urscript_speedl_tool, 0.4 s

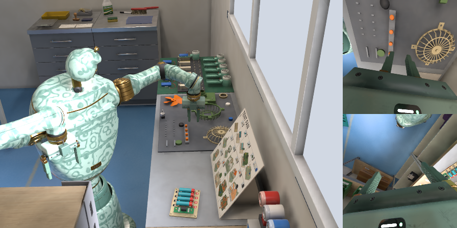R -414 836 1074, 0 100 0, 70 0 72, 110. L 79 990 1639, 0 100 1, 99 1 -10, 32. Base. Camera 1113, -2 50 86, 100 3 0

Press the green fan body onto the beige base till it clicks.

speedl(in_tool([0.000, 0.001, 0.000, 0.00, 0.00, 0.00]), a=5) # right
rq_move(0) # right
speedl(in_tool([0.001, 0.000, 0.000, 0.00, 0.00, 0.00]), a=5) # left
rq_move(182) # left
set_base([-0.017, 0.117, -0.086])
